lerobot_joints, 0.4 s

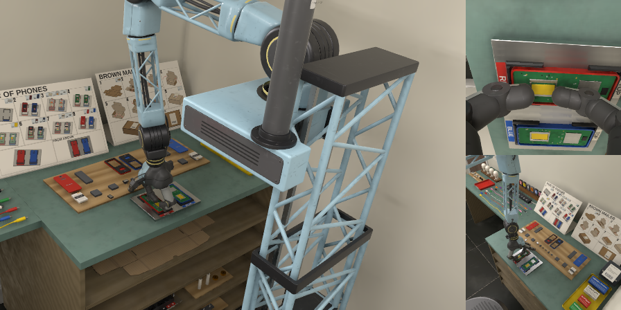R joints -7 79 -3 112 29 -12 -21, 511 -8 24, 0 -15 -99, 100 -2 0, 18, tips 0 -22 158, 30 120 161, 0 19 160, -30 118 163. Torso joints 848. Camera -554 894 1022, 57 -67 -49, -70 -70 13
{"j1.pos": -6.8, "j2.pos": 79.3, "j3.pos": -2.6, "j4.pos": 111.9, "j5.pos": 29.4, "j6.pos": -11.8, "j7.pos": -21.5, "grip.pos": 12, "thumb_x.pos": 0.0, "thumb_y.pos": -21.7, "thumb_z.pos": 157.8, "index_x.pos": 30.3, "index_y.pos": 120.4, "index_z.pos": 160.7, "middle_x.pos": 0.0, "middle_y.pos": 19.1, "middle_z.pos": 160.1, "ring_x.pos": -30.3, "ring_y.pos": 117.6, "ring_z.pos": 163.2, "t1.pos": 847.8}

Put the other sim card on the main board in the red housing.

{"j1.pos": -6.8, "j2.pos": 79.3, "j3.pos": -2.6, "j4.pos": 111.9, "j5.pos": 29.4, "j6.pos": -11.8, "j7.pos": -21.5, "grip.pos": 16, "thumb_x.pos": 0.0, "thumb_y.pos": -25.2, "thumb_z.pos": 157.8, "index_x.pos": 30.3, "index_y.pos": 122.4, "index_z.pos": 158.7, "middle_x.pos": 0.0, "middle_y.pos": 23.5, "middle_z.pos": 160.1, "ring_x.pos": -30.3, "ring_y.pos": 121.3, "ring_z.pos": 159.4, "t1.pos": 847.8}
